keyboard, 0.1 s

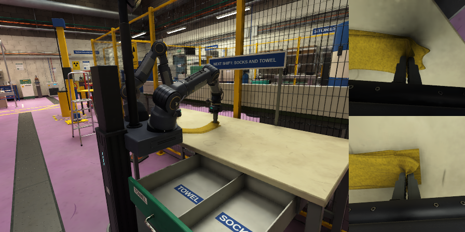R 293 391 1360, -5 100 -5, 74 7 67, 3. L -16 391 1272, 7 100 -2, -98 7 19, 3. Base. Camera 1249, -1 24 97, 100 5 0

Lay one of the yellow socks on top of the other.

R> f2 w1 z13 L> d1 f1 w1 z13
